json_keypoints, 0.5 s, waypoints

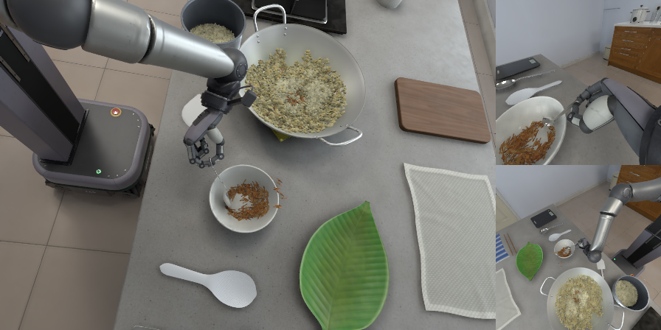R 541 -322 101, 40 -65 -64, -88 -48 -6, 0, tips 15 32 90, 16 42 91, 5 38 52, -8 37 47. Camera 548 -543 682, 11 37 -92, 98 9 15
{"arm": {"points": [492.4, -244.1, 178.4, 549.5, -317.5, 102.0, 532.0, -327.1, 100.7], "thumb": [15.5, 31.5, 90.5], "index": [16.2, 41.9, 91.4], "middle": [5.5, 38.4, 52.1], "ring": [-8.3, 36.7, 46.6]}}

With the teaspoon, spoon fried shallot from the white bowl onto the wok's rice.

{"arm": {"points": [525.1, -215.9, 157.9, 588.1, -290.8, 87.7, 570.3, -298.3, 82.6], "thumb": [16.8, 39.2, 86.7], "index": [17.6, 34.9, 87.1], "ring": [-8.3, 36.2, 47.0]}}
